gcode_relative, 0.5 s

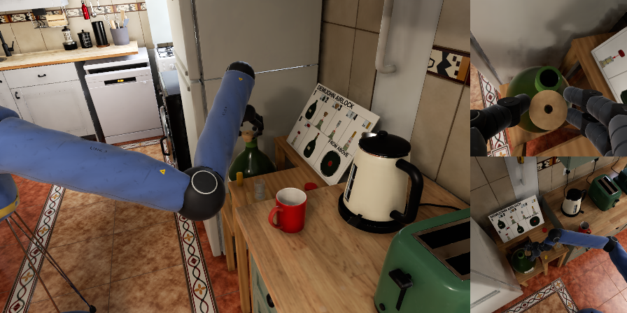R 947 -240 160, 50 28 -82, 64 -75 14, 42, tips 0 -34 177, 15 28 178, -15 32 179. Base. Camera 144 -1080 716, 57 65 -50, 73 -68 -6

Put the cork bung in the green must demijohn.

G91 G1 X0.9 Y4.0 Z1.5 A-0.2 B-0.1 C0.3 S27.6
M100 (thumb) 0.0 1.2 -0.4
M100 (index) 0.0 -1.3 -0.1
M100 (middle) 0.0 -1.0 -0.3
